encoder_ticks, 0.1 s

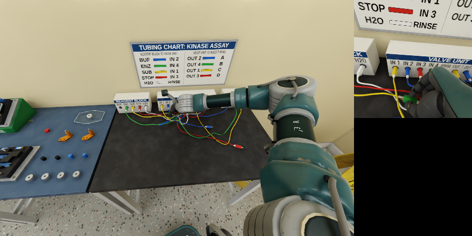R joints 93 56 -115 102 -139 47 -59, 627 -215 83, 26 40 -88, 79 -61 -5, 0, tips 16 38 123, 16 59 125, 7 45 62, -10 43 56, -22 42 51. Torso joints 725. Base. Head -24 46. Camera 128 -37 597, 63 -28 -72, -40 -91 0
3105,2685,739,3210,461,2583,1376,0,16,38,123,16,59,125,7,45,62,-10,43,56,-22,42,51,725,0,0,2048,1777,2572

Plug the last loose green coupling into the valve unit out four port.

3104,2703,743,3210,463,2533,1356,0,20,71,105,23,23,105,7,45,62,-10,43,56,-22,42,50,725,0,0,2048,1776,2572
